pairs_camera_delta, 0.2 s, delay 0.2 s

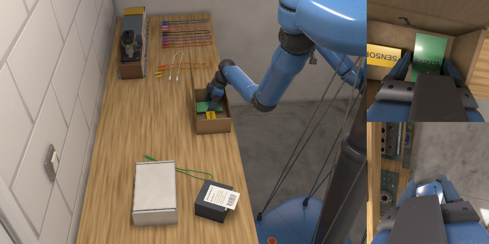R 519 -266 1769, -10 50 86, 91 -31 28, 62. L 124 -84 1828, -32 72 62, -5 -66 75, 81. Base. Camera 2056, -5 -74 -67

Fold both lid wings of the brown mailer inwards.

R: position x=+0 y=+0 z=+0 | L: position x=-3 y=-38 z=-33
